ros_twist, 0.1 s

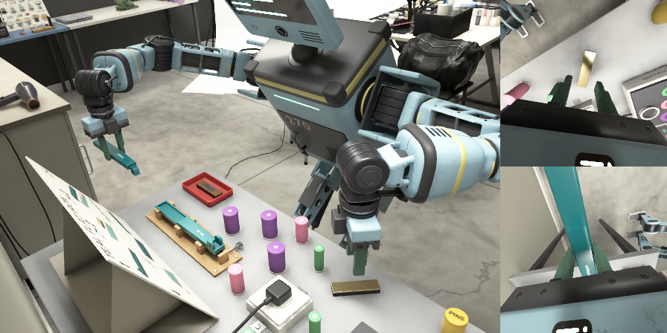R 600 -311 108, 0 0 -100, -100 -1 0, 33. L 450 410 81, 0 0 -100, 64 77 0, 43. Base. Camera 933 732 644, -53 -67 -52, -75 65 -8

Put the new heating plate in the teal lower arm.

right_twist: {linear: {x: 0.000, y: 0.000, z: 0.000}, angular: {x: 0.00, y: 0.00, z: 0.00}}
right_gripper: {position: 0.001}
left_twist: {linear: {x: 0.000, y: -0.001, z: -0.019}, angular: {x: 0.02, y: 0.00, z: 0.03}}
left_gripper: {position: 0.043}
cmd_vel: {linear: {x: 0.000, y: 0.000}, angular: {z: 0.00}}
